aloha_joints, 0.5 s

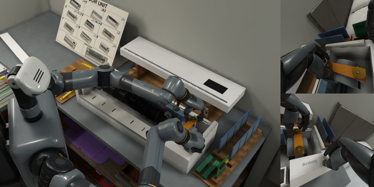R joints 64 71 -60 119 54 -73 83, 614 -164 146, 3 17 -99, 97 -23 0, 4, tips 17 31 123, 25 61 125, 6 44 75, -13 40 67. L joints 72 28 -56 81 46 -75 46, 699 -19 141, 2 2 -100, -96 28 -2, 33, tips 17 -22 124, 26 -71 125, 6 -72 124, -13 -40 67. Torso joints 555. Base. Camera 173 -793 1165, 24 68 -69, 94 -33 0
[1.251, 0.497, -0.970, 1.415, 0.810, -1.305, 0.803, 0.35, 0.017, -0.022, 0.124, 0.026, -0.071, 0.125, 0.006, -0.072, 0.124, -0.013, -0.040, 0.067, 1.111, 1.231, -1.048, 2.074, 0.946, -1.270, 1.455, 0.05, 0.017, 0.031, 0.123, 0.025, 0.061, 0.125, 0.006, 0.044, 0.075, -0.013, 0.040, 0.067, 0.555, 0.000, 0.000, 0.000]

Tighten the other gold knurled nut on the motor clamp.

[1.253, 0.493, -0.971, 1.404, 0.812, -1.301, 0.798, 0.21, 0.017, -0.024, 0.124, 0.024, -0.059, 0.125, 0.006, -0.061, 0.124, -0.013, -0.040, 0.066, 1.104, 1.224, -1.057, 2.068, 0.935, -1.263, 1.459, 0.05, 0.018, 0.031, 0.124, 0.025, 0.062, 0.125, 0.006, 0.044, 0.075, -0.013, 0.040, 0.067, 0.554, 0.000, 0.000, 0.000]
